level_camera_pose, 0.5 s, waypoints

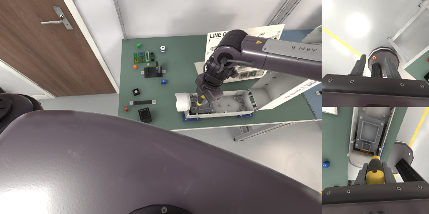R 184 555 287, -1 100 0, 41 0 -91, 31. L -485 550 175, 0 100 -1, 76 0 64, 44. Base. Head 20 66. Camera 1604, 0 91 41, 100 0 0
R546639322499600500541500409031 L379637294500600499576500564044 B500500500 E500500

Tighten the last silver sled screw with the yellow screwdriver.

R546639323500600500437500422000 L379637294501600499576499565044 E497499
